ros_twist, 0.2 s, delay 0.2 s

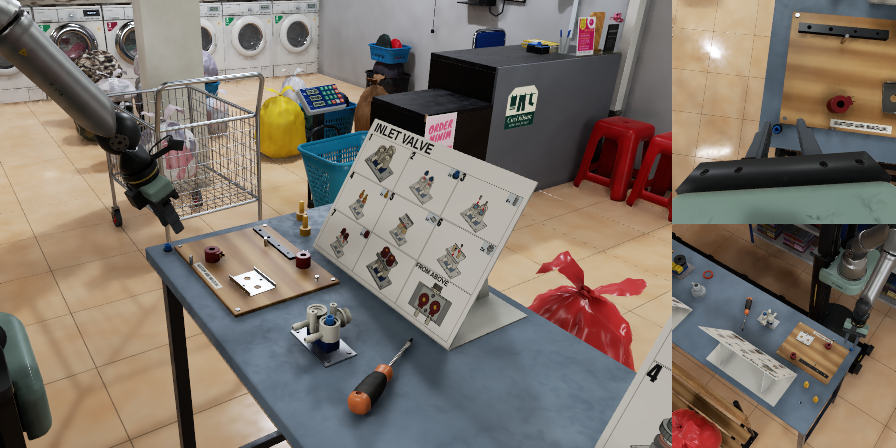R 264 -415 59, 8 -38 -92, -98 -20 0, 36. Base. Camera -825 -73 582, 74 -51 -43, -56 -83 3

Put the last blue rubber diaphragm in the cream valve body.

twist: {linear: {x: 0.001, y: 0.002, z: -0.020}, angular: {x: 0.00, y: 0.00, z: 0.00}}
gripper: {position: 0.036}
cmd_vel: {linear: {x: 0.000, y: 0.000}, angular: {z: 0.00}}
